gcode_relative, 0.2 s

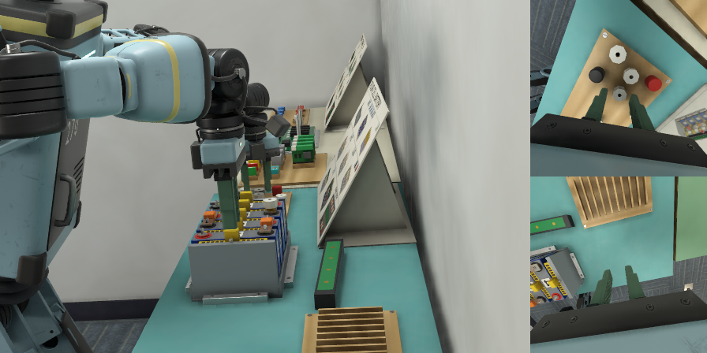R 375 -330 208, 0 -2 -100, -10 -99 2, 24. L 403 392 44, 0 0 -100, 97 25 0, 39. Base. Camera 440 -1474 572, -1 97 -26, 100 -1 -9

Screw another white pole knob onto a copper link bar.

T2 G91 G1 X0.2 Y-0.2 Z-7.2
